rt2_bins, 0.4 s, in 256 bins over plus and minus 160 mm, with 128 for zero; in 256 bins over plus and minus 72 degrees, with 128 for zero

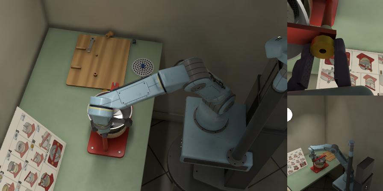R 505 289 193, 0 0 -100, -39 92 0, 30. Base. Camera 324 932 1473, 4 -55 -84, -99 -14 4

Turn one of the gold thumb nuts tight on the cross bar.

0 138 125 128 128 128 44 255 128 128 128
